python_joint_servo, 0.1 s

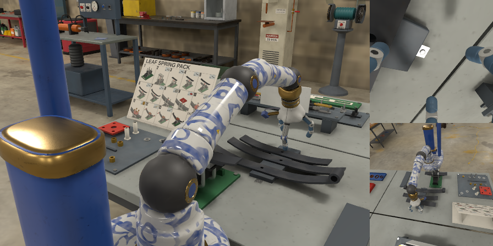R joints -7 63 -14 43 13 55 -3, 782 16 919, 34 -1 -94, 94 -1 34, 101, tips 0 -66 146, 48 28 146, -47 28 147. Torso joints 528. Base. Camera -364 -373 1441, 73 57 -38, 61 -79 -2
arm.servo_j([-0.120, 1.108, -0.248, 0.749, 0.234, 0.959, -0.047])
arm.gripper.move(0.101)
arm.move_thumb(0.000, -0.066, 0.146)
arm.move_index(0.048, 0.028, 0.146)
arm.move_middle(-0.047, 0.028, 0.147)
torso.move(0.528)
base.move(0.000, 0.000, 0.000)

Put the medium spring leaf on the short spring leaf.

arm.servo_j([-0.104, 1.157, -0.248, 0.610, 0.225, 1.178, -0.023])
arm.gripper.move(0.098)
arm.move_thumb(0.000, -0.059, 0.147)
